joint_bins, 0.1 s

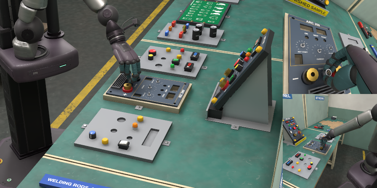R joints -61 17 -34 115 -35 18 60, 495 201 52, 7 -1 -100, 100 2 7, 10, tips 14 33 124, 24 57 125, 6 60 126, -10 43 56, -22 41 51. Torso joints 520. Base. Camera 1744 -600 870, -71 48 -51, 56 83 0

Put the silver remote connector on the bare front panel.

128 128 128 128 128 128 128 0 128 128 128 128 128 128 128 128 128 128 128 128 128 128 128 128 128 128 128
